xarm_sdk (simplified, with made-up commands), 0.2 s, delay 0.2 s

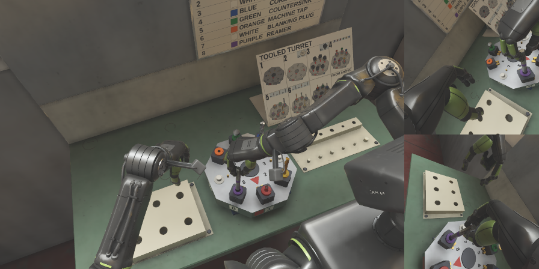R 337 158 233, 5 7 -100, 61 79 9, 6, tips 15 35 125, 24 55 126, 6 56 125, -10 41 57, -22 41 52. L 380 313 276, 0 0 -100, -86 51 0, 58, tips 15 -10 125, 24 -83 126, 6 -83 125, -10 -40 66, -21 -40 59. Base. Camera -42 339 929, 61 -15 -78, -34 -93 -10
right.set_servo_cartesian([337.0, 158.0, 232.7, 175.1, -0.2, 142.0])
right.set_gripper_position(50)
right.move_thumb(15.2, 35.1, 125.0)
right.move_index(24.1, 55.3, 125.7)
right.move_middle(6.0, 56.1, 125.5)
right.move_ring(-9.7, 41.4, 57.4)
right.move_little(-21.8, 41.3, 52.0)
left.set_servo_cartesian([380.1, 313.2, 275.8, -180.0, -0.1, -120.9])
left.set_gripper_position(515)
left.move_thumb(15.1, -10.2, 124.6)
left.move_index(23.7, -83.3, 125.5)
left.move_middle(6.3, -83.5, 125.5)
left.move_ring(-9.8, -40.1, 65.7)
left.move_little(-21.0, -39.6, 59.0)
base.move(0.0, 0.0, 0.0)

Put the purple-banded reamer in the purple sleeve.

right.set_servo_cartesian([335.8, 156.6, 220.8, 175.1, -0.2, 142.0])
right.set_gripper_position(0)
right.move_thumb(16.1, 44.2, 122.0)
right.move_index(22.9, 51.3, 124.0)
right.move_middle(6.0, 53.1, 124.5)
right.move_ring(-9.7, 42.4, 57.4)
right.move_little(-21.2, 40.5, 52.6)
left.set_servo_cartesian([379.9, 313.0, 275.9, -180.0, 0.0, -120.9])
left.set_gripper_position(514)
left.move_thumb(15.1, -10.4, 124.6)
left.move_index(23.7, -84.1, 125.5)
left.move_middle(6.3, -84.3, 125.5)
left.move_ring(-9.9, -40.1, 65.5)
left.move_little(-21.5, -39.5, 58.4)
